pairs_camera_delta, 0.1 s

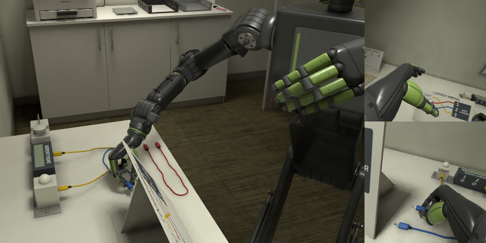R -159 176 1167, 18 98 -2, -91 16 -38, 1, tips 16 34 124, 16 57 125, 6 44 70, -10 40 62, -21 39 56. L 181 -58 630, -67 39 63, 62 -18 76, 96, tips 15 12 123, 21 -106 124, 4 -106 125, -13 -107 122, -28 -104 102. Base. Camera 719, 2 -89 -45

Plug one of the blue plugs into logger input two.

R: position x=-7 y=-15 z=+0 rotation rx=-0.5 ry=+5.9 rz=+3.4 grip=-1 thumb thumb_x=+0 thumb_y=+8 thumb_z=-2 index index_x=+2 index_y=-9 index_z=-3 middle middle_x=+0 middle_y=+0 middle_z=-3 ring ring_x=+0 ring_y=+0 ring_z=-3 little little_x=+0 little_y=+0 little_z=-1 | L: position x=+1 y=+0 z=+0 rotation rx=+0.0 ry=-0.1 rz=+0.1 | base forward=+0 left=+0 turn_left=+0.0
